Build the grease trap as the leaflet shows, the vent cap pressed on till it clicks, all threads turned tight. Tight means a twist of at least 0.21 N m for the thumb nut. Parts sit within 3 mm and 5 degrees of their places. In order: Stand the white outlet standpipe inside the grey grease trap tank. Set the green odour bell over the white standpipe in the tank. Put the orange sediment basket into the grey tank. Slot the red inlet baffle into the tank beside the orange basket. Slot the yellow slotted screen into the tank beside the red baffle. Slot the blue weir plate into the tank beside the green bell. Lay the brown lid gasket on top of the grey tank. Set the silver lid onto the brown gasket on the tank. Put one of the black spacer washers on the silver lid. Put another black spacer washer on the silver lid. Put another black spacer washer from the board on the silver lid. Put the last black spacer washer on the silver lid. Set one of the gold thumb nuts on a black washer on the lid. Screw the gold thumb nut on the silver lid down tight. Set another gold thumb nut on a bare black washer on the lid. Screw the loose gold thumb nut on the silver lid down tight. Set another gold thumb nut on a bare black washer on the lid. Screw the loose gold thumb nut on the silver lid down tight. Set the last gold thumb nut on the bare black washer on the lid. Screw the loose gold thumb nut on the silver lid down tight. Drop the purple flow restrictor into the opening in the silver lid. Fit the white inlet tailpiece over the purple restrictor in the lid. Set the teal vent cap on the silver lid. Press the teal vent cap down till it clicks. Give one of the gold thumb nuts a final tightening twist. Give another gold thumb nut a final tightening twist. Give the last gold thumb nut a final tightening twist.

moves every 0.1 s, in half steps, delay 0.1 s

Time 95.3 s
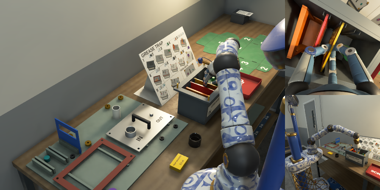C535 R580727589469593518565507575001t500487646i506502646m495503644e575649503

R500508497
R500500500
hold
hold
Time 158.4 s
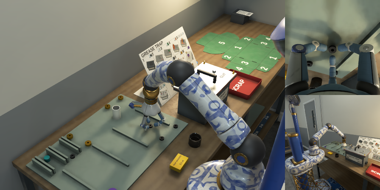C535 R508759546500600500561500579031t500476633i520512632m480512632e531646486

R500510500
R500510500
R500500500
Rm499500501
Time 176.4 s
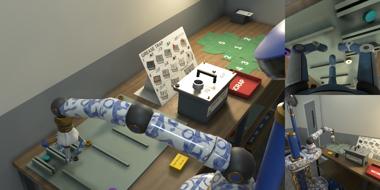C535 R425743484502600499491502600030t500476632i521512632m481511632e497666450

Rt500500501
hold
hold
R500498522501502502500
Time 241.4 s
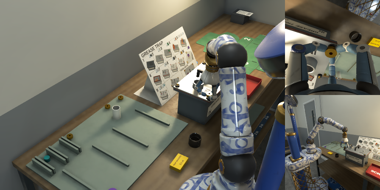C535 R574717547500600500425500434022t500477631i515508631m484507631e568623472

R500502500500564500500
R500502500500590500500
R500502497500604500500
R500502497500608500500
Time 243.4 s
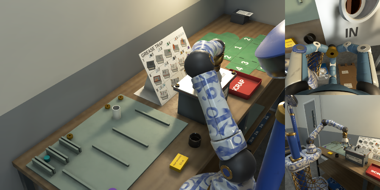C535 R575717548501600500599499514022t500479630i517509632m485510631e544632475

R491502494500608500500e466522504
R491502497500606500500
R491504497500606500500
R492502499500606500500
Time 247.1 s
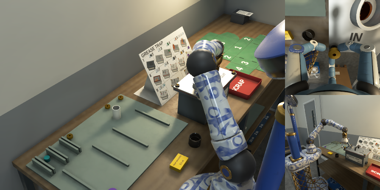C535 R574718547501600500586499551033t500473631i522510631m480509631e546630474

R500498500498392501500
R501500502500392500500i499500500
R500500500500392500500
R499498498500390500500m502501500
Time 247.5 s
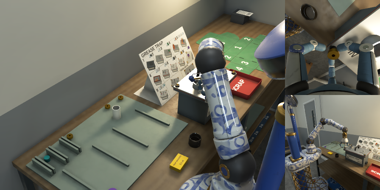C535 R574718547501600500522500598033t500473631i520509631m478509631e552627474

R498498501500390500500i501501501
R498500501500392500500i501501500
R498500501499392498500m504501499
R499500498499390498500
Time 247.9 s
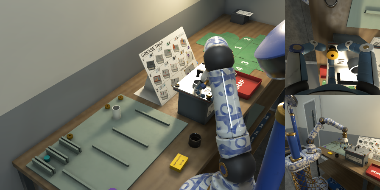C535 R574718547501600500444501583034t500473631i521510631m477509632e559625473

R497500500498392501500m504502498e516496501
R497500500498390501500m505502498
R499500498500390500500
R502500499500390500500m502500499
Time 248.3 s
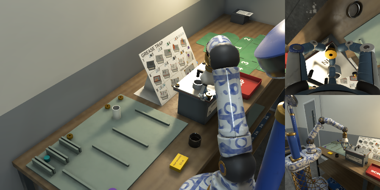C535 R574718547500600499401501515032t500473631i521510631m481511631e563624473

R502500499500392500500i501501501m498500501
R500500500500392500500
R499500498500400500500m496500501
R500500500500438500500t500500501i501502501m497501501
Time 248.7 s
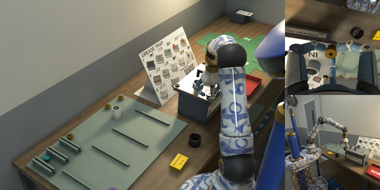C535 R574718547501600500421500439034t500473631i522511632m480511631e568623472

R500500500500478500500m497502501
hold
hold
R502496503t500507500i495498500m505498500
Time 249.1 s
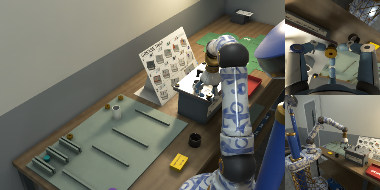C535 R574718547501600500434500425037t500473632i523512632m477513632e569623472

R503494505500502500500t500512500i490495500m510495500
R502496503500506500500t500506500i495498500m505497500
R500498500500512500500t500501498i498499498m502499498
R498500501500524500500t500505494i491494491m508496492
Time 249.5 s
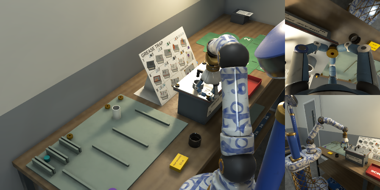C535 R574717548500600500431500427026t500479634i518511633m482510633e570623473

R498500501500538500500t500510492i486492488m512493489
R498498501500566500500t500509494i487493490m511493492
R498496501500594500500t500509495i486493490m511493492
R498496501502606499500t500509495i485493490m512492492
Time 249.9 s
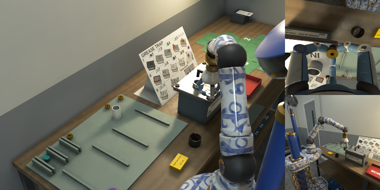C535 R574718548500600499409500458023t500480630i518508630m484510630e568624473

R500496500502608499500i485494490
R500496500500606500500
R500498500500608500500e472506502
R500496500500606500500
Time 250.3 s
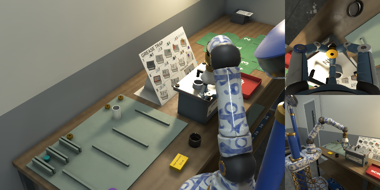C535 R574718548501600499407501537022t500480631i517509630m484509630e564624473

R500496500500606500500
R500498500500608500500
R499498498500608500500
R499496498500606500500
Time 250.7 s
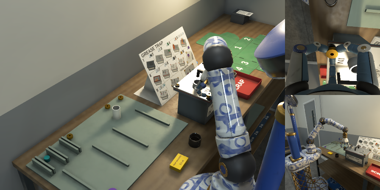C535 R574718548501600499462501593022t500480631i517509630m483509630e558626474

R499496498502606499500
R499498498502608499500e470510502
R499498498501608502500
R499498498501606502500
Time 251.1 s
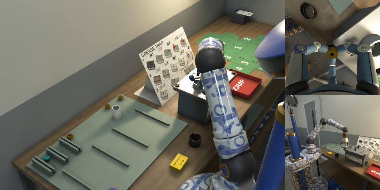C535 R574718548501600499541500591022t500480631i516509630m483510630e553628474

R499498498500606500500
R499498498500608500500
R499498498502606499500e466518504
R499498498502606499500
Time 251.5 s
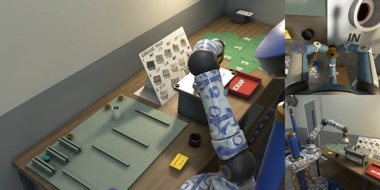C535 R575718548500600499597500525022t500480631i517509630m483510630e545632476

R497498500500606500500
R499498498500606500500m512491491
R497498500500608500500
R497498500500606500500
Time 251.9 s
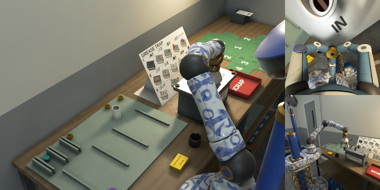C535 R575718548500600499590499456022t500480631i517509630m483510630e541635477

R497498500500606500500e466528507
R497498500500606497500
R497498500499608498500
R497498500500606500500
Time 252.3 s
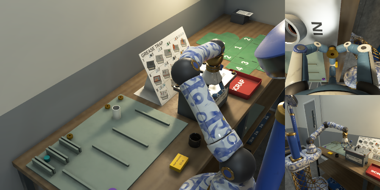C535 R575718548501600500531499405022t500480631i517509631m483510630e534640478

R497498500500598500500
R497498500500562500500
R497498500500522500500
hold
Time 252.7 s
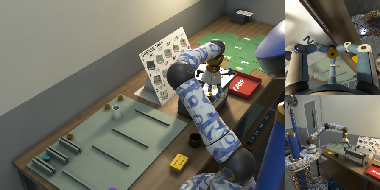C535 R575718548500600500474500403022t500480631i517509631m484510630e531645480

R497498500499500498500
hold
hold
R500500500500500500500
Ri485494489
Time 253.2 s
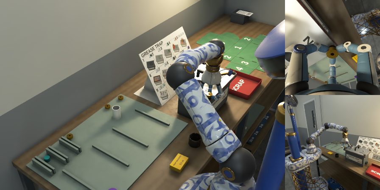C535 R575718548501600500473500404022t500480631i517509631m483510630e530645480

hold
hold
R500500500500500500500
hold
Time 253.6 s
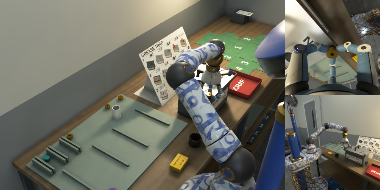C535 R575718548501600500473500404022t500480631i517509630m483509630e530645480

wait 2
Ri486494490m512492491
R498498501500496500500t500504498i493497496m506496496
R497498500498492501500t500499500i499500500m501500500
R497498500497486500500i501500500m499500500
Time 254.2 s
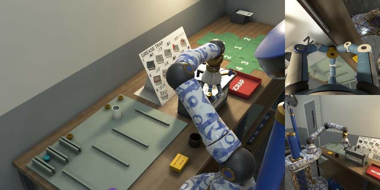C535 R575718548501600500474501403023t500480631i517510631m483510630e530645480

R497500500499474498500t500499500m499501500
R497500500500440500500t500498499i501500499m498501499
R500500500498408501500t500497500i502501499m497502500
R501500502498394501500t500497500i502501499
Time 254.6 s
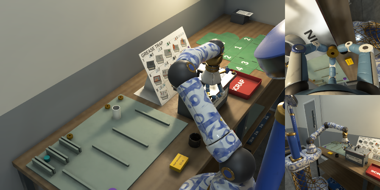C535 R574717548501600500507500400028t500477631i519511631m481511630e532643479

R500500500500392500500t500498500i502501499e521476492
R499498498500392500500
R500498500500390500500i501500500
R501498502500392500500t500499501i501500501m499501501
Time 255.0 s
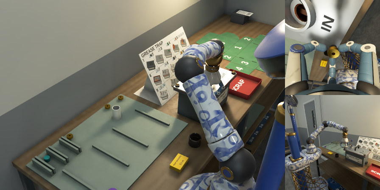C535 R574717548501600499577499436033t500475631i521512630m479512631e537637477

R500500500500394500500i501501502m498501502
R499500498500392500500i501501502
R502498499500392500500t500499501i501501501
R502498499500392500500
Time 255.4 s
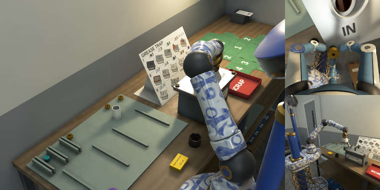C535 R574718548501600500599499511036t500474632i523513632m478513632e544632476

R500500500498392501500m499501500e525488497
R500500500498394501500
R500500500500390500500
R500498500500392500500
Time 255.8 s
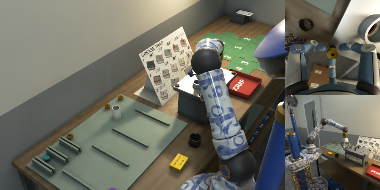C535 R574718548501600499560500580038t500473633i523513632m477514632e550629475

R500498500500392500500
R500500500500394500500
R500500500500390500500
R500498500499390498500
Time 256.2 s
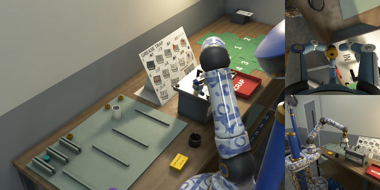C535 R574718548501600500484500599038t500473633i523513632m477514632e556626474

R500498500499392498500
R500500500498392501500
R500500500498392501500
R500500500500394500500e516496499
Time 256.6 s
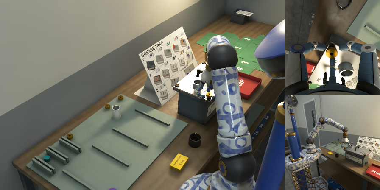C535 R574718548501600499417501555038t500473633i523513632m477514632e561625473

R499498498500394500500
R499498498500392500500
R500500500500394500500
R500500500500392500500
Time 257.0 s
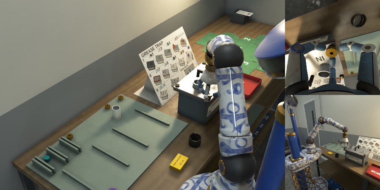C535 R574717548501600500402501478038t500473633i523514632m477514632e566624473

R500500500500400500500
R500500500500436500500
hold
hold
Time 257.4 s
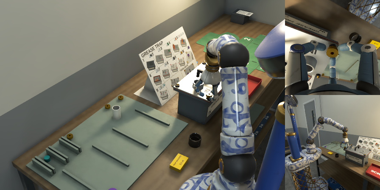C535 R574718548501600500431500428038t500473633i523514632m477514632e570623473

R500498500500500500500
hold
R500500500
Rt500503500i498499500m502499500
R502500499500502500500t500509500i493496500m507496500
R503500500500504500500t500512500i490494500m510494500
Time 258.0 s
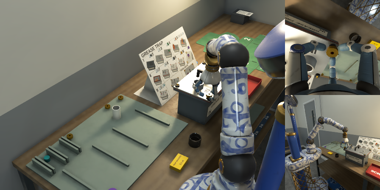C535 R574717548501600500431500428037t500474633i523513632m477514632e570623473

R503500500500506500500t500501499i498499499m502499499
R500502500500510500500t500503496i494496495m505497495
R499502498500522500500t500508493i487492489m512493490
R500500500500540500500t500512492i484491487m515491488
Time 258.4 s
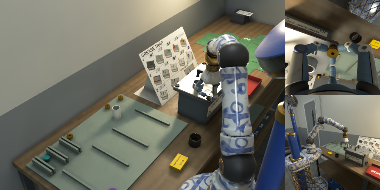C535 R574718548501600500428500431025t500479632i518511632m483510632e570624473

R500498500500568500500i485491489m513492490
R502498499500592500500t500510494m513493491
R499498498500602500500
R499498498500604500500
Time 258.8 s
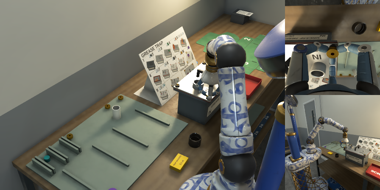C535 R574718548501600499404500472022t500480631i517510630m484509630e567624473

R499498498500606500500e473504499
R499498498500608500500
R499498498500606500500
R499498498502604499500
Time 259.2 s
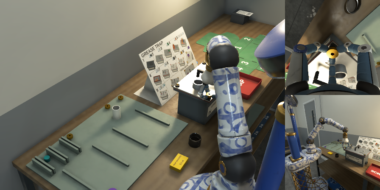C535 R575718548501600499413501549022t500480631i517510630m484508630e562625474

R499498498502608499500
R499498498500606500500
R499498498500606500500
R497498500502606499500
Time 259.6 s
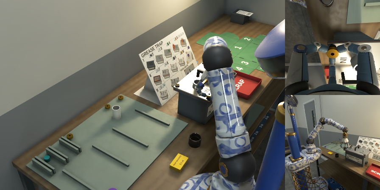C535 R575718548501600499474501597022t500480631i517510630m484509630e557626474

R497498500502606499500e468510503
R497498500501604502500
R497498500501606502500
R498498501502606499500
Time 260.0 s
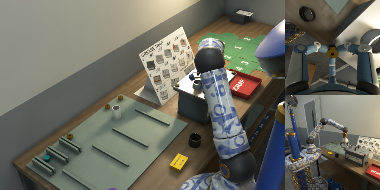C535 R575718548501600499550500586022t500480631i517510630m484509630e551628475

R498498501500606497500
R498498501500608500500i487490490m513494492e467520506
R498498501500608500500
R498498501502606499500
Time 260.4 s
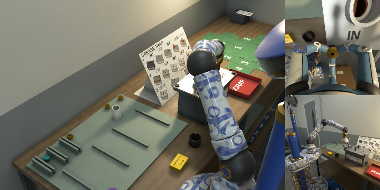C535 R575718548500600499597500524022t500480631i517510630m484509630e545631476

R500498503502606499500
R500498503500606500500
R501500502500606500500
R501500502500606500500e468528510
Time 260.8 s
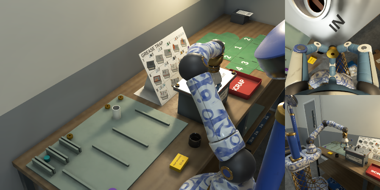C535 R574718548500600499585499448022t500481631i517510631m484509630e540635477

R501500502500608500500
R501498502499608498500
R503500500499608498500
R503500500500598500500
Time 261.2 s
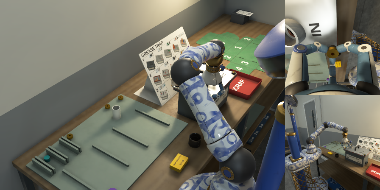C535 R574718548500600499522499402022t500480631i517509631m484509630e533641479

R503498500500562500500
Ri486490489
hold
R503500500500500500500
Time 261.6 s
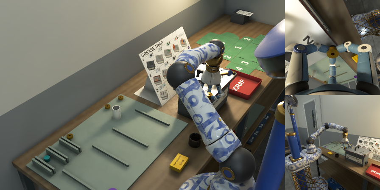C535 R574718548501600499475500403022t500481631i517509631m484509630e531645480

hold
Rt500507496i489492492m510495494
R503498500500498500500t500503499i496497498m504498499
R503498500500494500500t500499500i500500501m500500501
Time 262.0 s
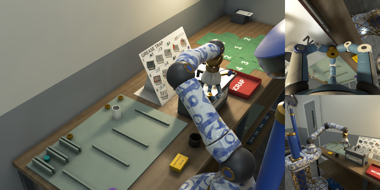C535 R574718548500600500474500403022t500480631i518509631m484509630e531645480

R503500500500486500500t500499500i501500500m499500500
R502500499500474500500t500498499i501500499m499501499
R502500499500442500500t500498499i502500499m499501499e508492497
R502500499500410500500t500496499i503501499m497502499
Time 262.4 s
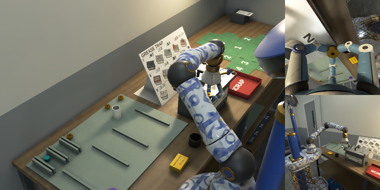C535 R574718548500600500490500401027t500478631i519511631m482510631e531643479

R502500499500396500500t500497500i503502499m498502499
R500500500500394500500i502501500m498502500
R500500500499394498500t500499501i501501501m498502501
R500498500499394498500t500498502i501501502m498501502
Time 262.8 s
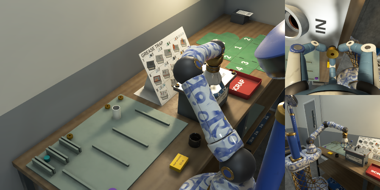C535 R575718548501600500562499421033t500475631i522512631m479512630e536639478

R500498500500394500500m498501502
R500498500498394501500
R500500500498394501500e525482494
R500500500500394500500
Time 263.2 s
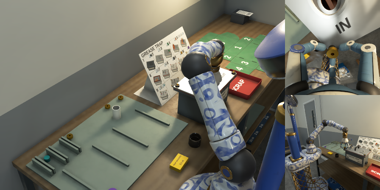C535 R575718548501600499599499490037t500473632i523513632m477513632e542634476

R500498500500394500500m499500500
R500498500498394501500
R500500500498394501500
R500500500500394500500
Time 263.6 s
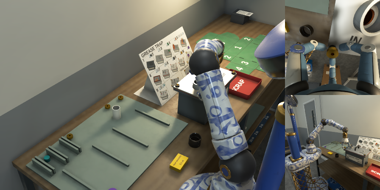C535 R575718548501600499577500564038t500473633i523513632m477513632e548630475

R500498500500396500500
R500498500500396500500
R500500500498394501500e520494498
R500500500498392501500
